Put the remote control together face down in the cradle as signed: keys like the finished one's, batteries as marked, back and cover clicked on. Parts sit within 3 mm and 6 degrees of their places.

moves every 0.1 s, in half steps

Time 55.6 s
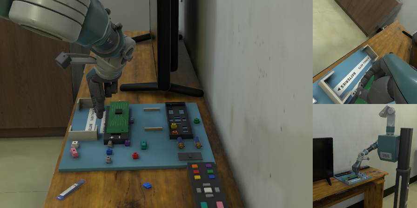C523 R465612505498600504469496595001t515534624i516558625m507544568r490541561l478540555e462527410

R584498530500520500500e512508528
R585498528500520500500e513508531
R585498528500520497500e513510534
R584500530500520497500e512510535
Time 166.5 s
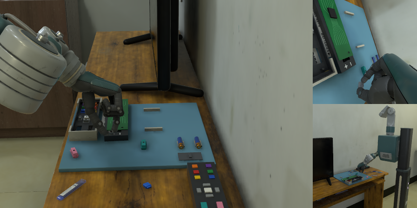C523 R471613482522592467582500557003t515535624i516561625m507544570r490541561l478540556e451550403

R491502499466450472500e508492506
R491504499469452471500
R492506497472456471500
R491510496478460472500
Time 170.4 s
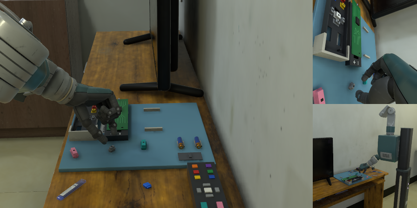C523 R471615480541589481552494585011t515528624i516565626m506544574r490540566l479539560e447539392

R508484496527500563500
R507486497522500552500
R504490501517500539500
R502494501510500524500
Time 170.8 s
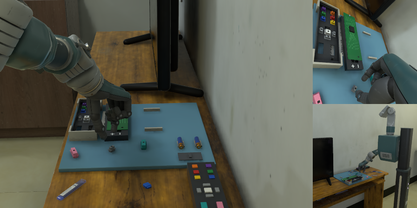C523 R471613480504600497554501584011t515528624i516565626m506544574r490540566l479539560e445529387

R499498502505500511500
hold
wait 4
R496500502
hold
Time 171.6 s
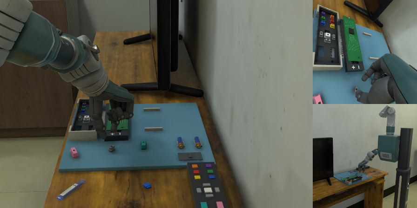C523 R471613480499600499554501584011t515528624i516565626m506544574r490540566l479539560e445528387

hold
hold
R502508497506510495500t499501500i499499500
R506514492513520492500
R503512492t500501500
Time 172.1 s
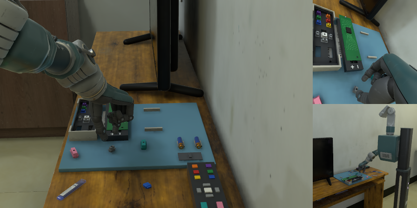C523 R472615479502600503559496581010t515529624i515565626m506544574r490540566l479539560e443531385

R501502498504506498500
hold
hold
R497516500
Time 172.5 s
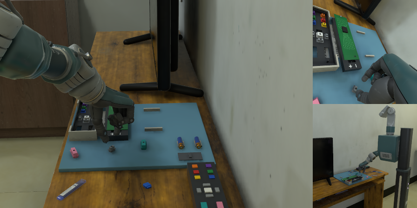C523 R472615479503600505561494579010t515529624i515565626m506544574r490540566l479539560e442531385

R496532502
R498536503
R499528502
R497516500498502499500
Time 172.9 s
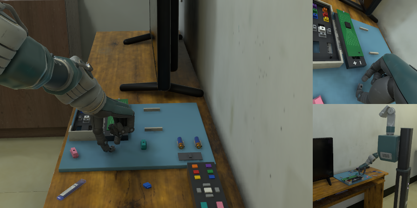C523 R472622479503600505561494579010t515529624i515565626m506544574r490540566l479539560e443535386

hold
hold
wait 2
R500498500
hold
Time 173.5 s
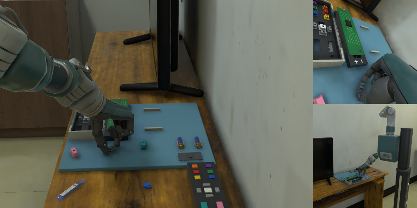C523 R472622479503600504562495579010t515529624i515565626m506544574r490540566l479539560e443536386

R500498500
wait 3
Rt500504500i501494500
hold
Rt500502500i500497500
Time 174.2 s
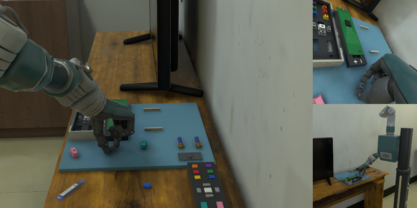C523 R472622479503600504562495579005t515532624i516560626m506544574r490540566l479539560e443536386

Rt500505499i500495498m500500499r500500499l500501499
R499496502t500505499i501494498m500500497r500500497l500500498
R499490502l500500497
R497490500m500500497r500500497
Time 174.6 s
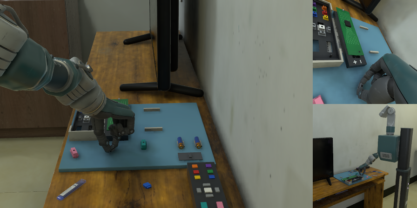C523 R472621479503600504562495579002t515534624i516558625m506544572r490540564l479539558e443535386

R497494500i500497499m500500497r500500497l501500497
Rt501505498m500500497r500501498l501501498
Rm500500497r500501498
hold
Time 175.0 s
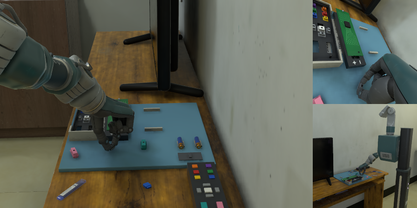C523 R472621479503600504562495579002t515534624i516558625m506544569r491540561l479540555e442535386

R499488502
R497470500e499478492
R494462508500504500500e501482496
R489464519500512500500e505496503
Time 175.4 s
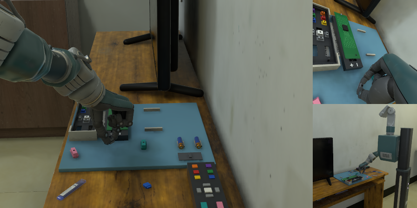C523 R472616479504600504562495578002t516534624i516558625m506544568r491541560l479540555e442532385

R481474538500522500500e516516519
R474484555500532500500
R469492566500540500500
R466496569500542500500
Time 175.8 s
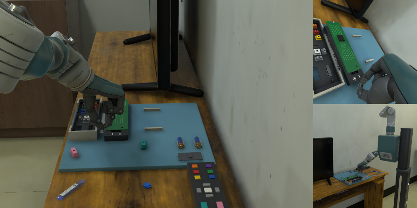C523 R468612487504600504575495566002t516534624i516558625m506544568r491541560l479540555e448539393

R467498568500542500500
R467500568498542499500e537564597
R467500568498542499500e530562607
R469500569498542499500e521562613
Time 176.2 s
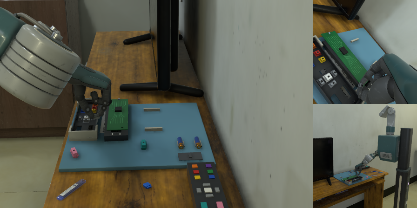C523 R461612503505600502593494537002t516534624i516558625m506544568r491541560l479540555e455553413

R469500566498542499500e510560612
R468502563498540499500e501556610
R472504558500536500500e492548599
R476510549500532500500
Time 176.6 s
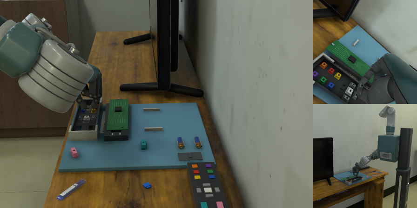C523 R455613516506600500599494510002t516534624i516558625m506544568r491541560l479540555e455565436

R483514535498522499500
R489520519498512499500
R495518507
hold
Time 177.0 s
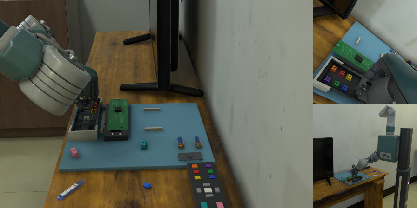C523 R453616521507600499600493499002t516534624i516558625m506544568r491541560l479540555e452569444

R499502502500500500500
R499500502
hold
R499502502500498500500
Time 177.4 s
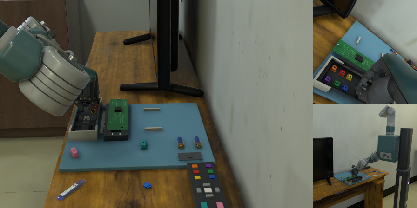C523 R453616521506600499600494499002t516534624i516558625m506544568r491541560l479540555e452570444

R499508504500494500500
R500512503499494502500
R499514502
R499512502500498500500
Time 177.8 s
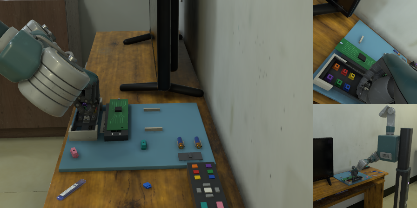C523 R453619522506600499600494502002t516534624i516558625m506544568r491541560l479540555e452570443

hold
hold
hold
Rt500502500i500498500
Rt500501500i500499500
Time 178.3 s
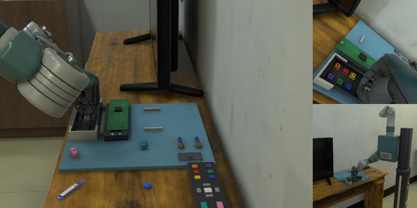C523 R453619522506600499600494502002t515534624i516558625m506544568r491541560l479540555e452570443

Rt500499500i500501500
Rt500498500i500502500
Rt500498500i500503500
hold
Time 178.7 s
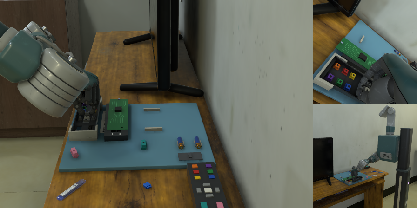C523 R453619522506600499600494502005t515532624i516560625m506544568r491541560l479540555e452570443

Ri499503500m500500502r500500502l500500502
Rt500499500m500499504r500500503
R497486500i499502500r499500503
R497466500t500498500m500499503l500500502e512486504
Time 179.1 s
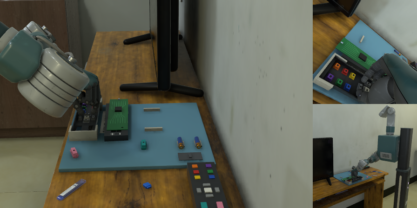C523 R453619522506600499600494502007t515531624i515563625m506543571r490541563l479540557e452570443

R505454493500492500500i500501500m500500502r500500502
R518456481500476500500m500500502r500500502l500500502
R533468467498460499500m500501502
R545482453498446499500r500500501l500499501
